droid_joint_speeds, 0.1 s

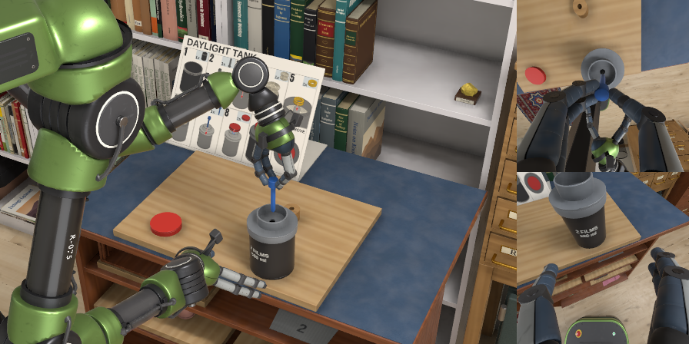R joints -12 -31 108 60 -37 43, 415 -108 126, 79 3 -61, 4 -100 0, 126, tips 0 -75 145, 12 74 146, -12 74 147. L joints -25 26 87 33 -91 126, 567 -65 264, 0 2 -100, 8 -100 -2, 12, tips 0 16 145, 12 -14 147, -12 -13 147. Torso joints 825. Camera -373 -1104 1313, 53 61 -59, 75 -66 -1

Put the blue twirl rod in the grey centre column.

[0.00, 0.00, 0.00, 0.00, 0.00, 0.00, 0.00, 0.000, 0.000, 0.000, 0.000, 0.000, 0.000, 0.000, 0.000, 0.000, -0.01, -0.06, -0.19, 0.00, 0.22, -0.14, 1.00, 0.000, 0.000, 0.000, 0.000, 0.000, 0.000, 0.000, 0.000, 0.000, 0.000]
